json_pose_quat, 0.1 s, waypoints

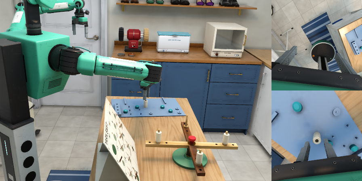R 638 -290 82, 0 0 -100, -98 -21 0, 40. L 568 251 431, 0 0 -100, 0 -100 0, 110. Base. Camera -814 -1265 818, 75 55 -37, 60 -80 4
{"right": {"position": [0.638, -0.290, 0.082], "rotation": [0.000, 0.779, -0.627, 0.002], "gripper": 0.040}, "left": {"position": [0.568, 0.251, 0.431], "rotation": [0.001, -1.000, -0.001, -0.002], "gripper": 0.110}, "base": [0.000, 0.000, 0.000]}

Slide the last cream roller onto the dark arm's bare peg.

{"right": {"position": [0.638, -0.289, 0.042], "rotation": [-0.001, 0.777, -0.629, -0.003]}, "left": {"rotation": [0.002, -1.000, -0.001, -0.001]}}
